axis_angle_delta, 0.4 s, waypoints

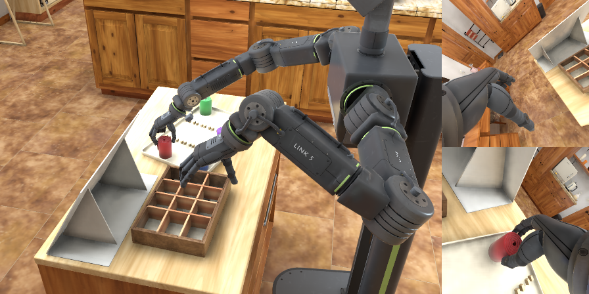R 657 -253 828, 0 0 -100, 97 23 0, 49, tips 12 7 105, 20 69 106, 5 69 106, -8 34 55, -18 33 50. L 422 401 1192, 0 0 -100, -100 0 0, 81, tips 13 10 103, 18 -89 104, 3 -90 105, -11 -90 102, -24 -88 86. Base. Camera 341 1166 1809, 6 -82 -57, -100 -9 1

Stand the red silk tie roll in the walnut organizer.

right position: 0.0 0.0 0.0; gripper: 0.3; thumb: 0.2 3.4 -0.8; index: -0.1 -1.7 -0.3; middle: 0.0 -1.8 -0.5; ring: 0.0 0.0 -0.3; little: 0.0 0.0 -0.2
left position: 0.0 0.1 0.0; rotation: -0.96 -0.12 0.27 0.2
base: 0.0 0.0 0.0
